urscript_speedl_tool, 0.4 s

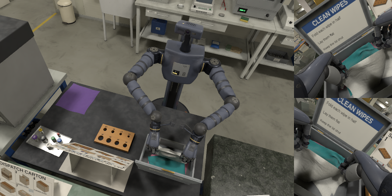R 129 1115 495, 12 98 -16, -22 -13 -97, 0, tips 12 43 120, 22 49 125, 5 55 123, -12 45 119, -28 49 109. L 282 1116 450, -19 98 -7, 34 13 93, 0, tips 17 -33 123, 21 -48 125, 4 -46 125, -12 -47 122, -28 -49 109. Base. Camera 2005, 5 77 63, 100 -6 0

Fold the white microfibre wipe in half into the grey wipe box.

speedl(in_tool([-0.012, 0.044, 0.055, -0.04, 0.00, -0.01]), a=5) # right
rq_move(255) # right
set_thumb([0.000, 0.000, 0.000]) # right
set_index([0.000, 0.000, 0.000]) # right
set_middle([0.000, 0.000, 0.000]) # right
set_ring([0.000, 0.000, 0.000]) # right
set_little([0.000, 0.000, 0.000]) # right
speedl(in_tool([-0.013, -0.048, 0.053, 0.02, 0.00, 0.00]), a=5) # left
rq_move(255) # left
set_thumb([0.000, 0.000, 0.000]) # left
set_index([0.000, 0.000, 0.000]) # left
set_middle([0.000, 0.000, 0.000]) # left
set_ring([0.000, 0.000, 0.000]) # left
set_little([0.000, 0.000, 0.000]) # left
set_base([0.000, 0.000, 0.000])
